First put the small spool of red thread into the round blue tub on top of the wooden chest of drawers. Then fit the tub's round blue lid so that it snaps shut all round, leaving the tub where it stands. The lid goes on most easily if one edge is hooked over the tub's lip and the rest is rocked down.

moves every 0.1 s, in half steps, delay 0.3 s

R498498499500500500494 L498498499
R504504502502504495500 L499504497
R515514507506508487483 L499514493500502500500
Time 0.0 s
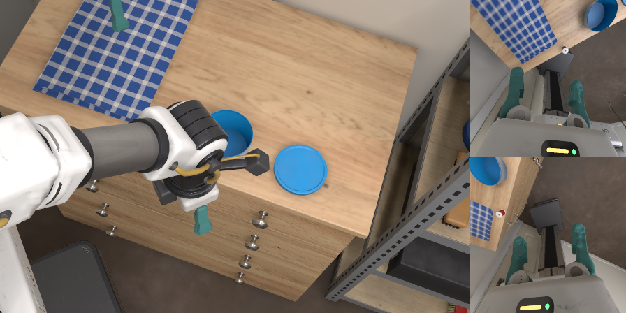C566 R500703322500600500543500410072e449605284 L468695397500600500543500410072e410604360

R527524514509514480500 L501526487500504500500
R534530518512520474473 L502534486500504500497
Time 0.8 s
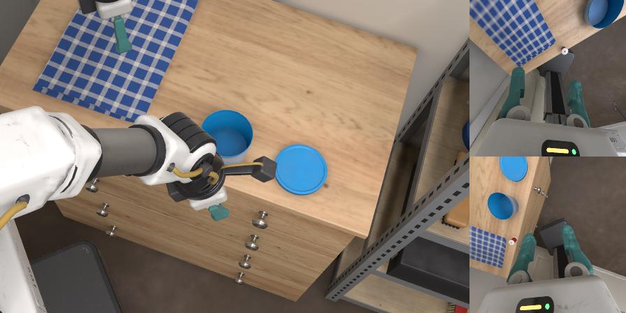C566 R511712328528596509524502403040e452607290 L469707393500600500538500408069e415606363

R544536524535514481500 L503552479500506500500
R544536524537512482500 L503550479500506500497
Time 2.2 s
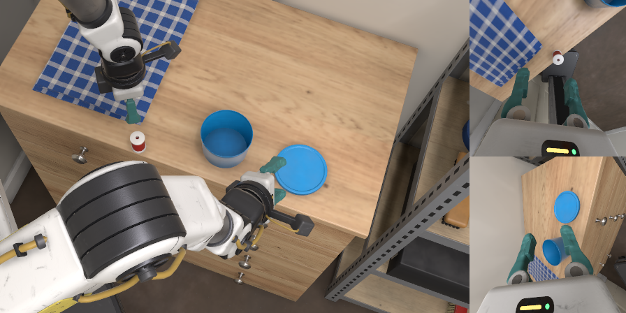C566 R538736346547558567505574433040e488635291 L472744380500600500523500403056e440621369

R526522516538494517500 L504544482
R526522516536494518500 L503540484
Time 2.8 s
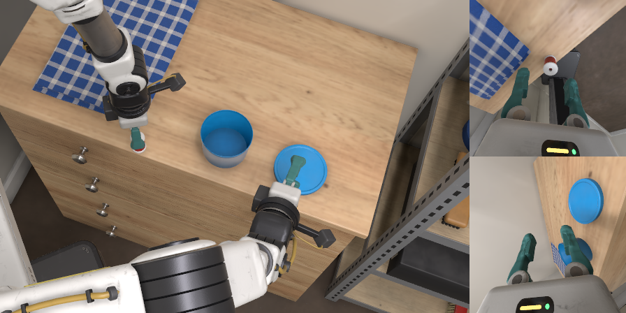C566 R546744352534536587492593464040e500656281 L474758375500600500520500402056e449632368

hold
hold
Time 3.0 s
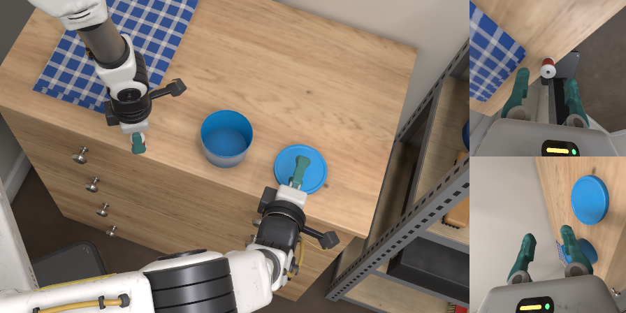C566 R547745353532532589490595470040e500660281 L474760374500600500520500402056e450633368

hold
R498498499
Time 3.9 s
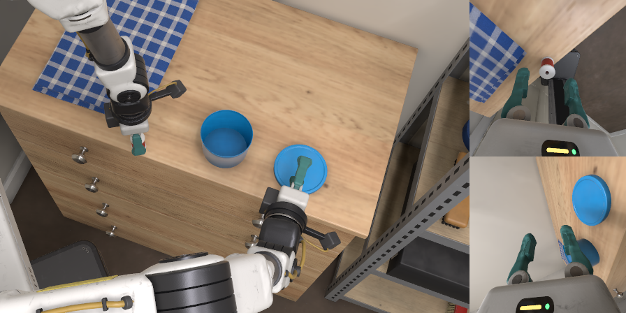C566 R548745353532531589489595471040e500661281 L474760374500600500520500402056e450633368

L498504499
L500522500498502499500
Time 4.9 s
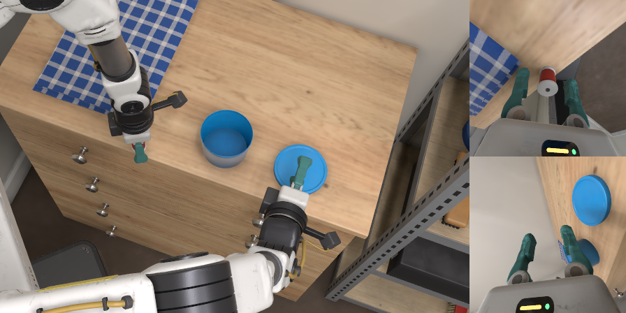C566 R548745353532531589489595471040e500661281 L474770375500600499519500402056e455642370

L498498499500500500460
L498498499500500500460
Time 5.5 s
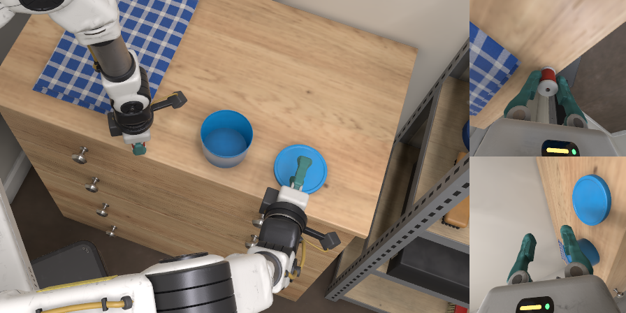C566 R547745353532531589489595471040e500660281 L474770375500600499519500402020e455642370

hold
hold
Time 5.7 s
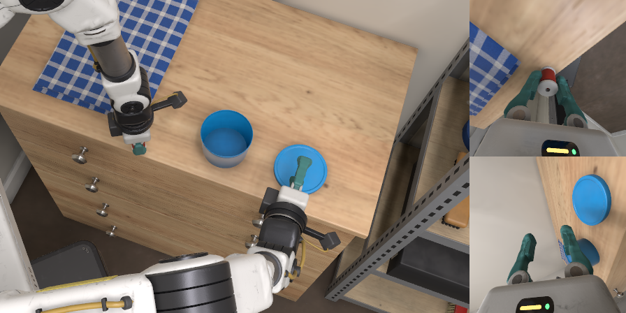C566 R547745353532531589489595471040e500660281 L474770375500600500519500402019e455642370

L500474500
L504446500
L522422499
L542416499
L567422502500500500500
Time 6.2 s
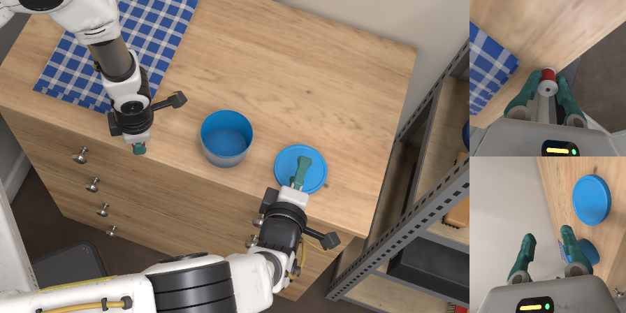C566 R548745353532531589489595471040e500660281 L475767375500600500519500402019e453638370

L582436502
L598458503
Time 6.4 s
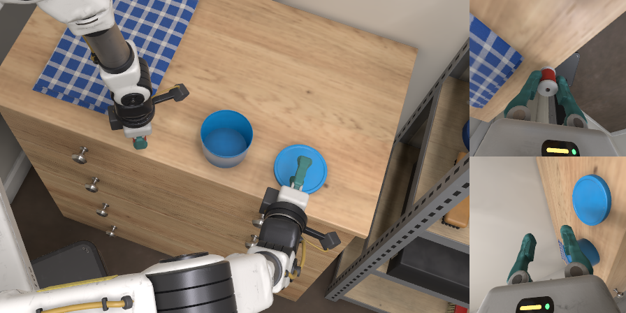C566 R547745353532531589490595471040e500661281 L477759375500600500519500402019e450632368

L605476501
L605492501
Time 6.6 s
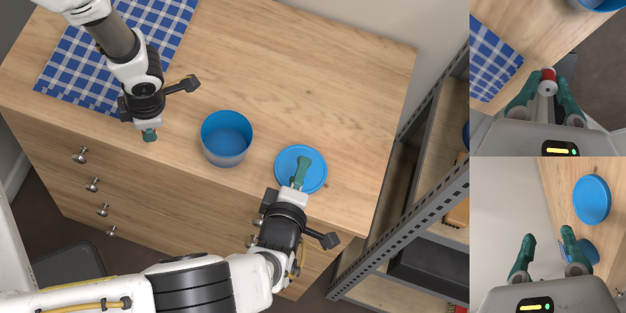C566 R547745353532531589490595471040e500661281 L484752375500600500519500402019e449630367

L602498502
L583500500
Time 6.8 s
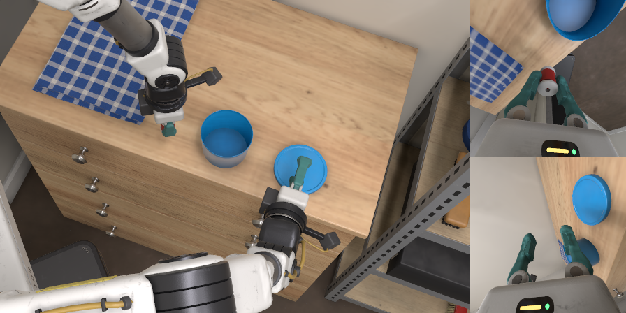C566 R547745353532531589489595471040e500661281 L494748375499600499519500402019e451633366

L562500499
L530500501
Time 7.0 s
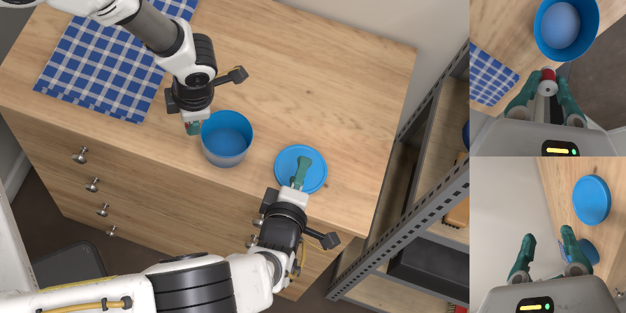C566 R548745353532531589489595471040e500660281 L505748375499600499519500402019e454638366

hold
hold
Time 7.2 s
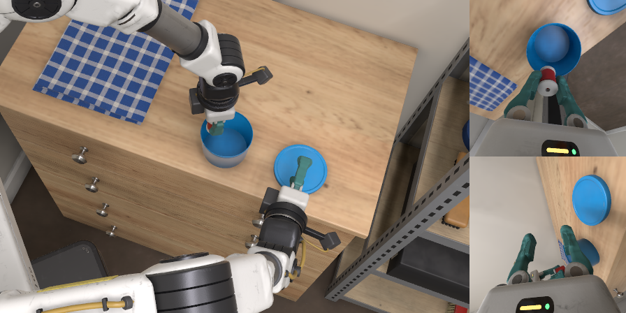C566 R548745353532531589489595471040e500660281 L513748375499600499519500402019e456643366

hold
hold
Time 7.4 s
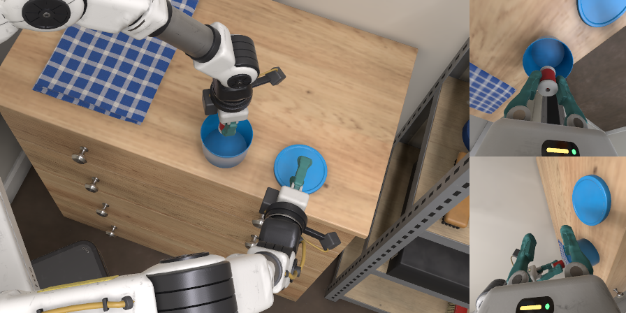C566 R548745353532531589489595471040e500660281 L516748375500600500519500402019e457644366

L500522500
L500546500
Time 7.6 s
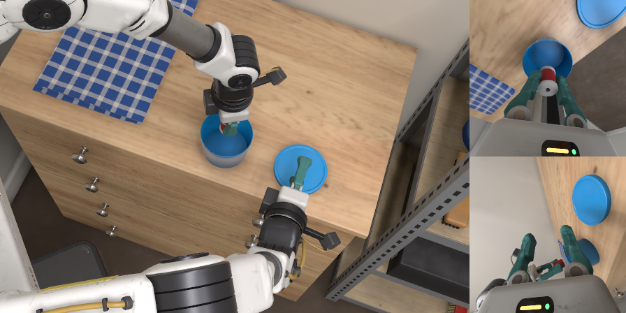C566 R547745353532531589490595471040e500660281 L516748375500600500519500402019e457644366

L498566499
R497498501 L498572499
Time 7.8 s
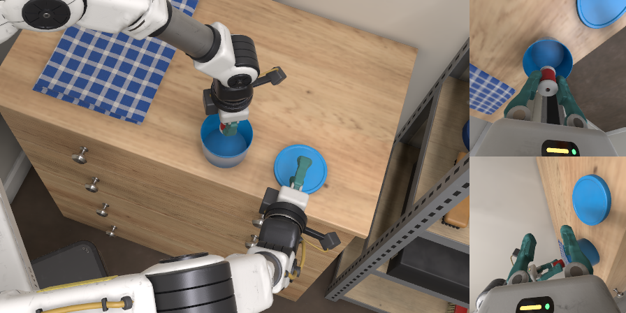C566 R547745352532531589489595471040e500660281 L516749375500600500519500402019e457645366

L498564499
L497550501
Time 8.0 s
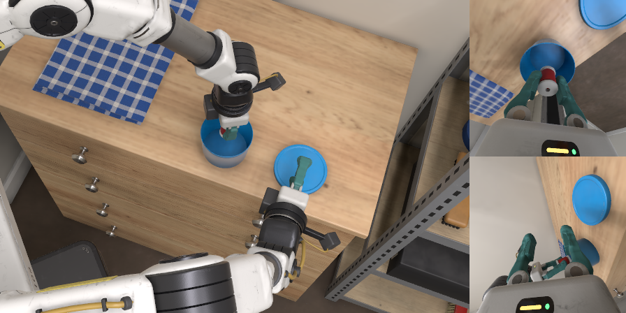C566 R548745353532531589489595471040e500660281 L516756375499600499519500402019e459650366

L497534501
L497524501501500498523
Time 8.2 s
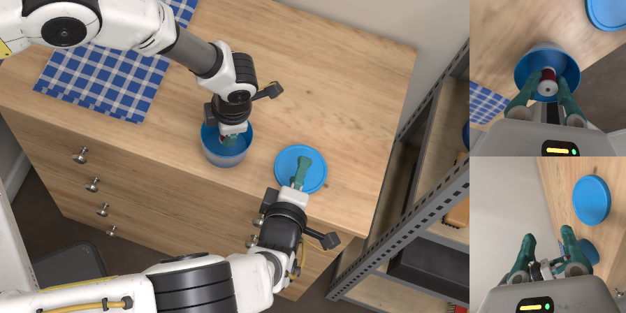C566 R547745353532531589489595471040e500660281 L516763375499600499519500402019e460656366

L496514498
hold
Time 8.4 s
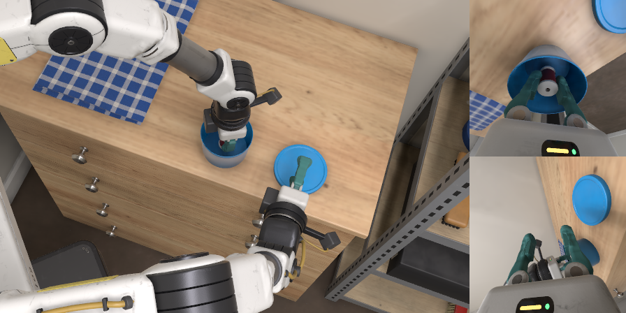C566 R547745353532531589489595471040e500660281 L516767375500600500519500402019e461659366

hold
hold
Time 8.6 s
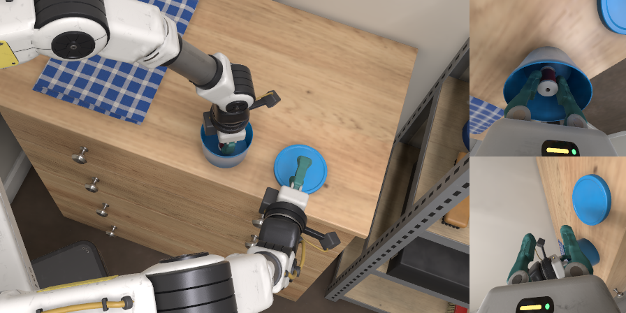C566 R547745353532531589489595471040e500660281 L516769375500600500519500402019e461660366

hold
hold
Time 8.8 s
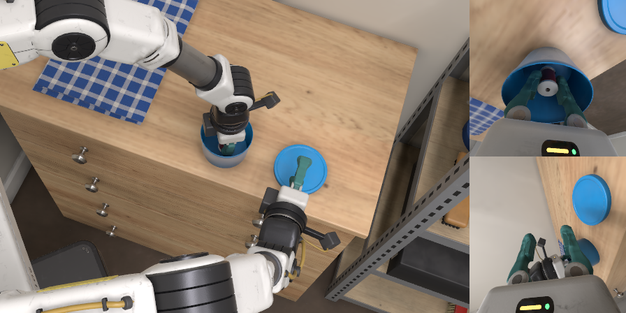C566 R547745353532531589489595471040e500660281 L516769375500600500519500402025e461660366

hold
R501508512 L497476501
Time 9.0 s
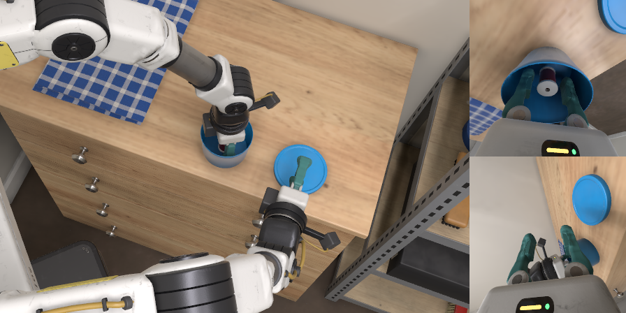C566 R547745353532531589489595471040e500660281 L516769375500600500519500402042e461660366

R506520525 L497454501
R513534539 L500428500
R516542547 L499414502500500500474
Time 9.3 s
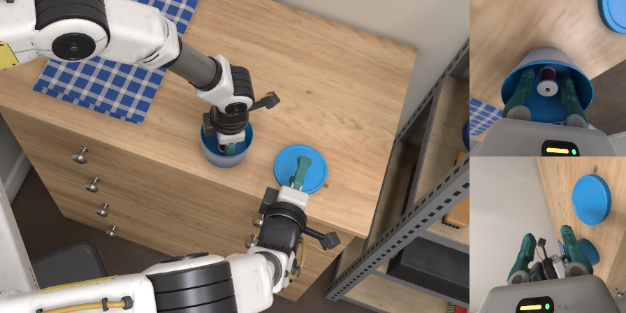C566 R548745353532531589489595471040e500660281 L516769375500600500519500402042e461660366

R518544552 L503408512501500494500
R517542549 L505414522502500490460
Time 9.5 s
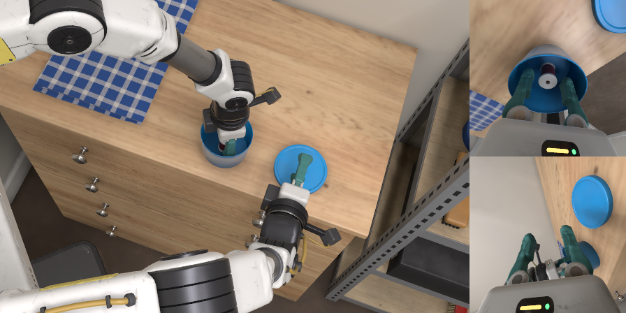C566 R549749357532531590489595471040e500666284 L516761375500600500519500402042e460654366

R513534539501502498500 L506432525503500488460
R507524527 L506450520502498490500
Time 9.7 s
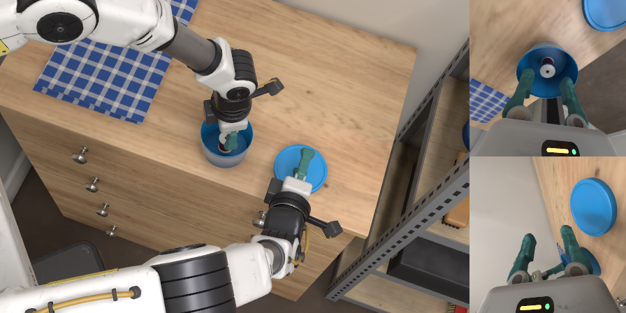C566 R551754362531531590489595471040e500672287 L517752376502600500519500402040e458647366

R502512514 L504472511
L501488503501500498500
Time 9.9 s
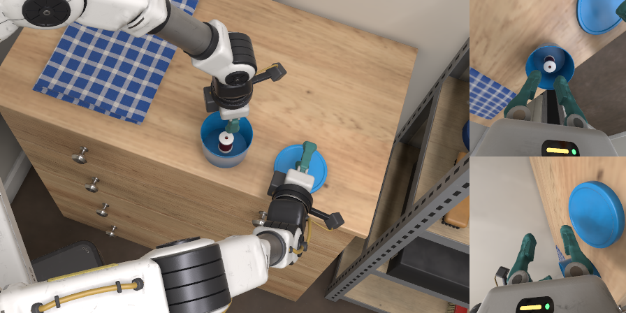C566 R553757366532531590490595471040e498679290 L517745379506600501519500402000e455641367

hold
hold
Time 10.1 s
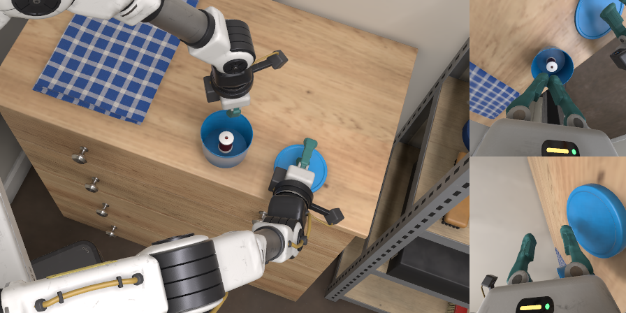C566 R554759368532530590490595471040e497682292 L518742380509600502520500402000e454639367

R498508499
R498520499
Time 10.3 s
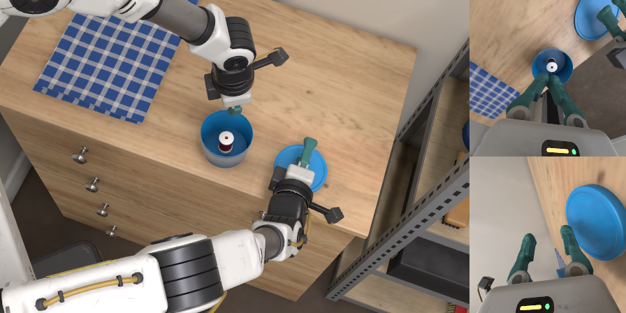C566 R554759368532531590490595471040e497682292 L518742380509600502520500402000e454639367

R498526499
R498524495499500502500
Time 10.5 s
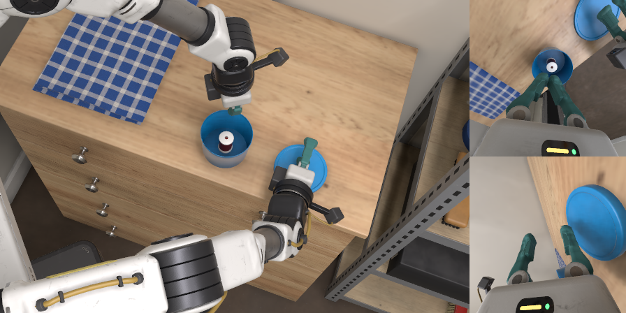C566 R554760368532531590490595471040e497682292 L518742380509600502520500402000e454639367

R494514484
R488504473500500500500
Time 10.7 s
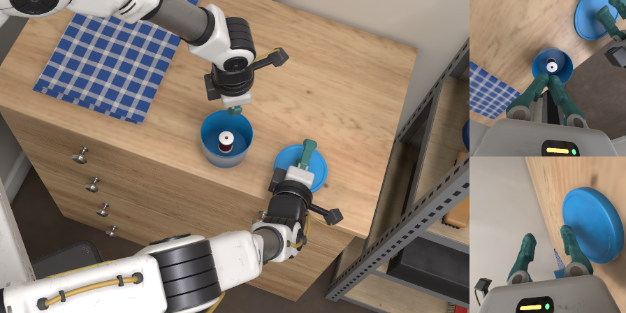C566 R554763368532531590490595471040e496686292 L518742380509600502520500402000e454639367

R484504462
R484504458
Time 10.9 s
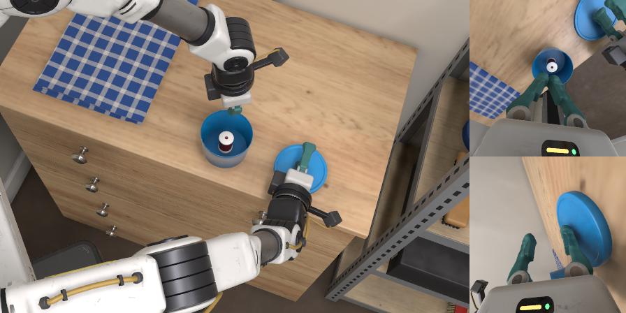C566 R554764368532531590489595471039e496687293 L518742380509600502520500402000e454639367

R484502458
R483502459
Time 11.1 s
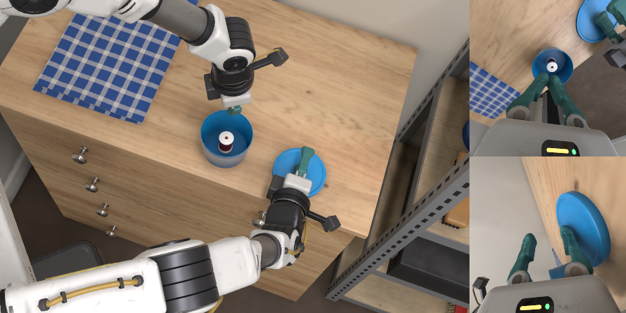C566 R552764364532530590490595472039e497685290 L518742380509600502520500402000e454639367

R482504461 L497498501
R483502464
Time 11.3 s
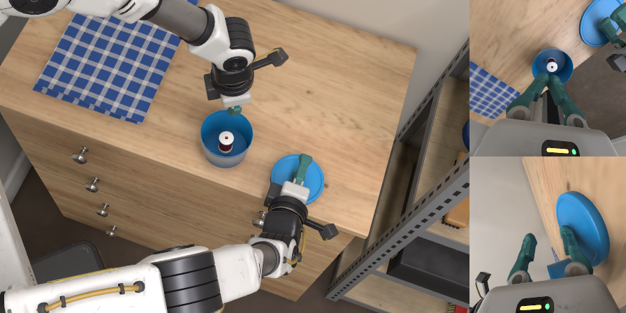C566 R551764360532530590490595472039e498683288 L518742380509600502519500402000e454639367

R489494475
R492486483
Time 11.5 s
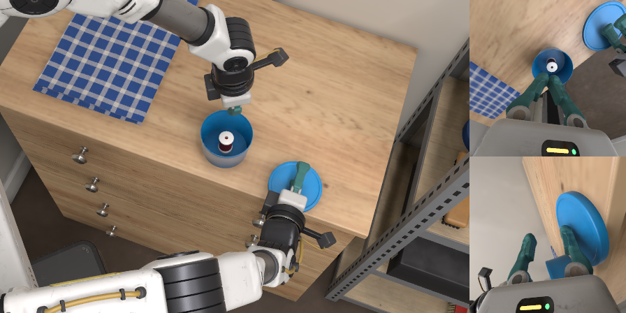C566 R550764358532530590489595472039e499682287 L518742380509600502519500402000e454639367

R486484467
R476488441
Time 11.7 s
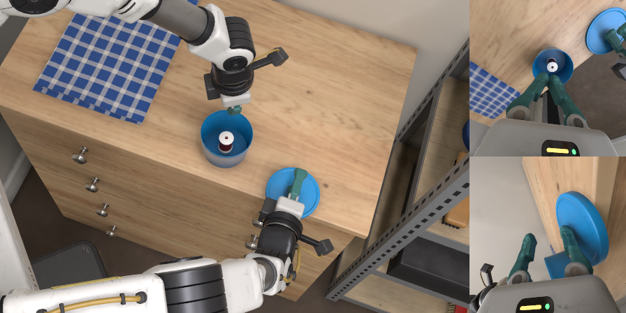C566 R549764354532531590489595471040e500680284 L518742380509600502519500402000e454639367

R468494420
R466498414
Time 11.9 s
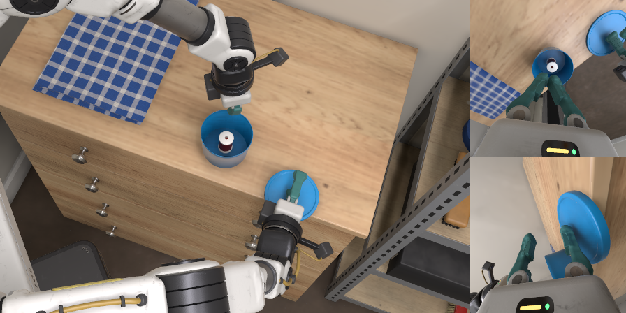C566 R548763352532531589489595471040e500677283 L518742380509600502519500402000e454639367

R475510434511498496500 L498498499
R486522463520498494500
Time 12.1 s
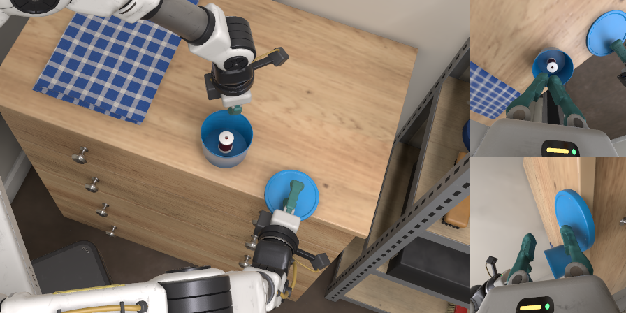C566 R545762344532531589489595471040e501674279 L518742380509600502519500402000e454639367

R494536489531500490500
R496542498534500487500
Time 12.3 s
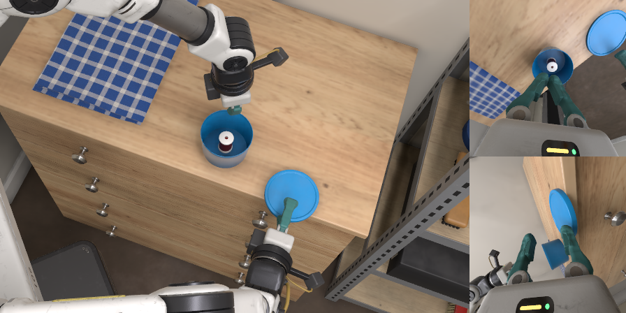C566 R543762337532529590490596473040e502674275 L518742380509600502520500402000e454639367

R496540498533500486500
R495530498526500490500
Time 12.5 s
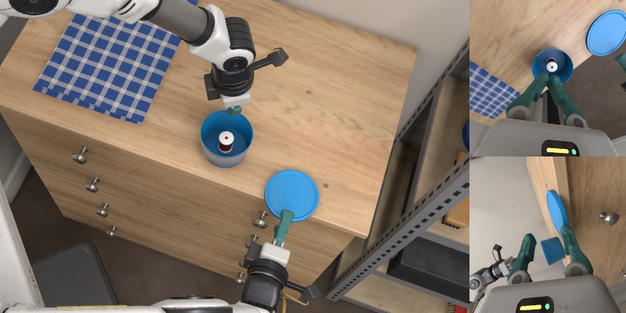C566 R542766335533519593493598482040e501682273 L518742380509600502520500402000e454639367

R495514498
R496504500505502498500
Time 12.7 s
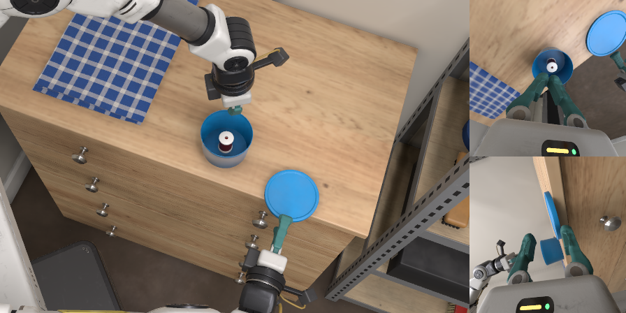C566 R543770335533507594497600494040e497694273 L518742380509600502520500402000e454639367

hold
hold
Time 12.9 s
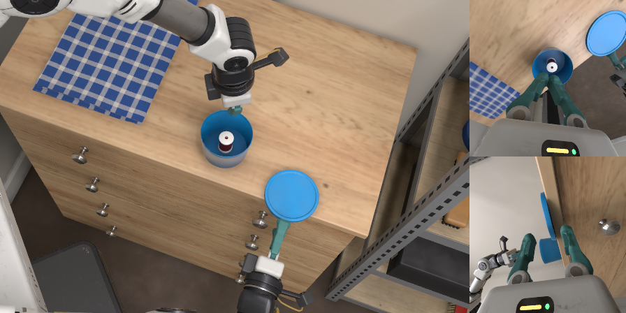C566 R542772335533501594499600499040e495698273 L518742380509600502519500402000e454639367

hold
R504498515
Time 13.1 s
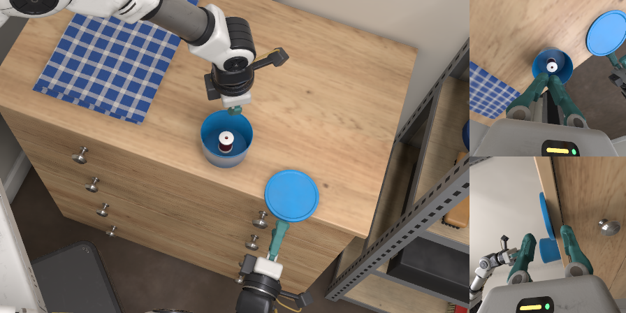C566 R542773335534500594500600500040e494701273 L518742380509600502519500402000e454639367

R510498531
R512498541
R509498537
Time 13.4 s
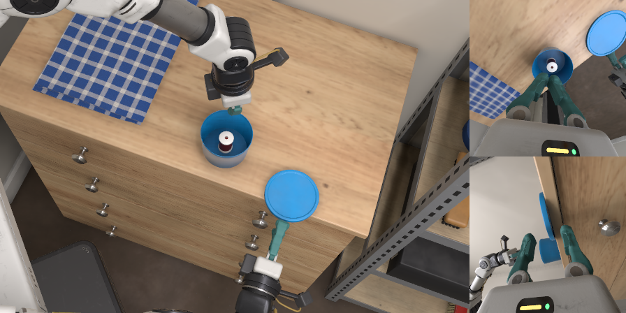C566 R542773335534500594500600500040e494701273 L518742380509600502519500402000e454639367

R505498524
R500498509
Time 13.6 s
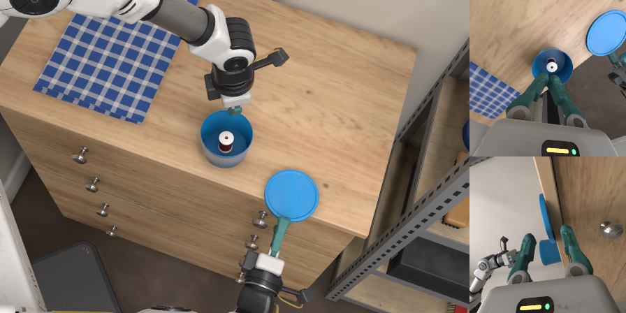C566 R544773339534500594500600500040e493703276 L518742380509600502520500402000e454639367

hold
R498496499500500500460
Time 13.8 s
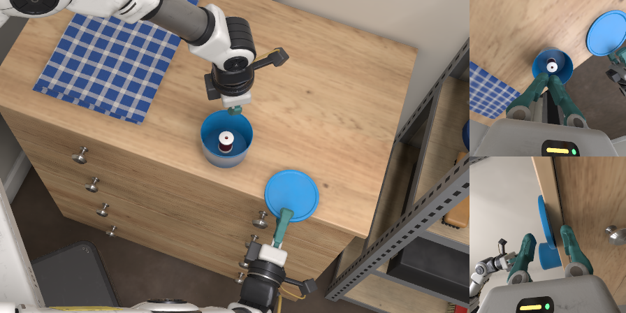C566 R545773343534500594500600500040e492704278 L518742380509600502520500402000e454639367

hold
hold
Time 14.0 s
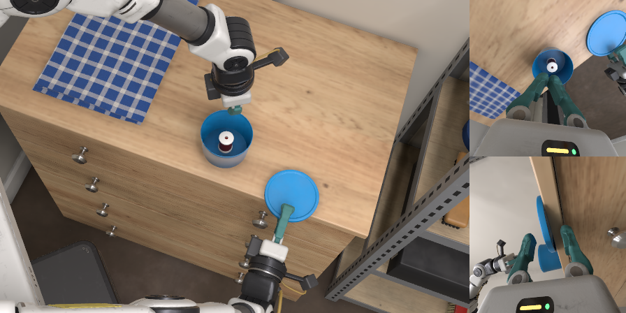C566 R545773343534500594500600500040e492704278 L518742380509600502519500402000e454639367

hold
hold
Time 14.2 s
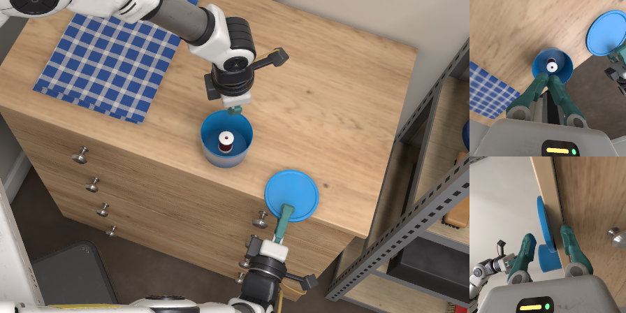C566 R545773343534500594500600500040e492704278 L518742380509600502519500402000e454639367

hold
hold
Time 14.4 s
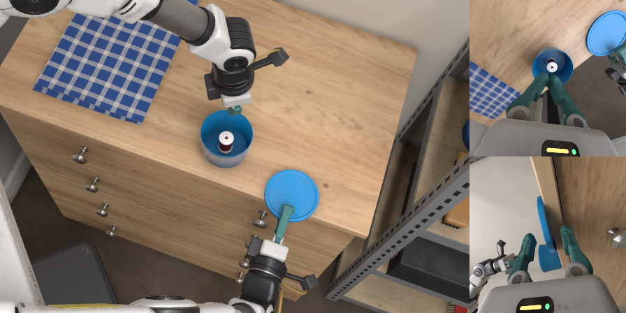C566 R545773343534500594499600500032e492704278 L518742380509600502520500402000e454639367

hold
hold
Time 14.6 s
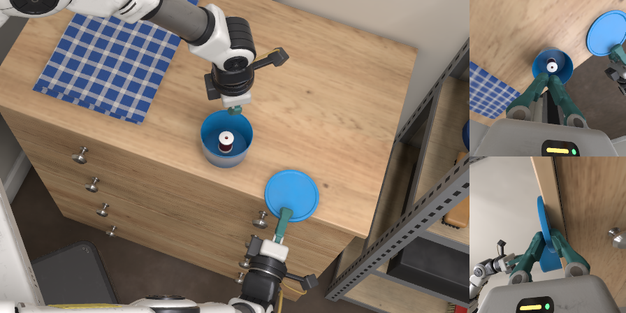C566 R545773343534500594500600500004e492704278 L518742380509600502520500402000e454639367

hold
R498472499498500499500
R498444499
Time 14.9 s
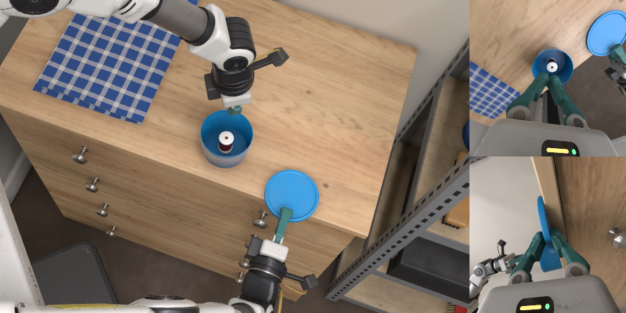C566 R545773343534499594500600501004e492704278 L518742380509600502520500402000e454639367

R498412499
R497396501
R491392505
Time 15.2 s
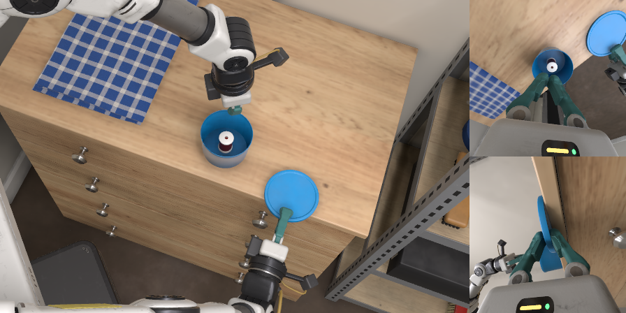C566 R545770343534500594500600500003e495698277 L518742380509600502520500402000e454639367

R480408511
R456438524
